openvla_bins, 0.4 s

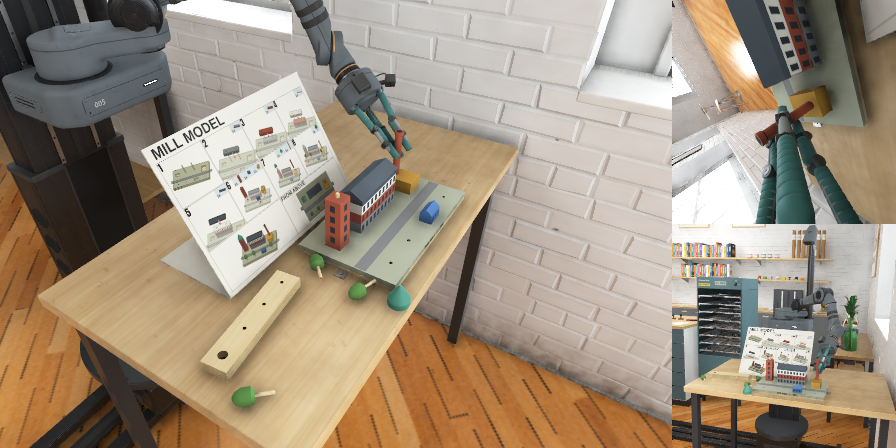R 146 -168 1097, 55 83 -11, -71 53 46, 23. Base. Camera 650, 0 -79 -61

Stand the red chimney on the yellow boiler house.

128 126 127 127 128 128 67 128 128 128
